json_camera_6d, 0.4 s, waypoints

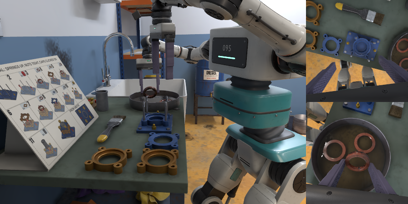R -15 -55 1199, 4 99 -11, -100 4 -2, 70. L 33 -104 838, 2 96 27, -30 -25 92, 128. Base. Camera 331, -2 -96 -27
{"right": {"position": [-0.015, -0.055, 1.199], "rotation": [0.018, -0.111, -0.994, -0.999, 0.036, -0.022], "gripper": 0.070}, "left": {"position": [0.033, -0.104, 0.838], "rotation": [-0.953, 0.105, -0.285, -0.302, -0.252, 0.919], "gripper": 0.128}, "base": [0.000, 0.000, 0.000]}

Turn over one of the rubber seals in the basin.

{"right": {"position": [-0.015, -0.045, 1.184], "rotation": [0.011, -0.655, -0.756, -0.997, 0.048, -0.057], "gripper": 0.069}, "left": {"position": [0.032, -0.103, 0.838], "rotation": [-0.953, 0.105, -0.285, -0.302, -0.251, 0.920], "gripper": 0.128}, "base": [0.000, 0.000, 0.000]}
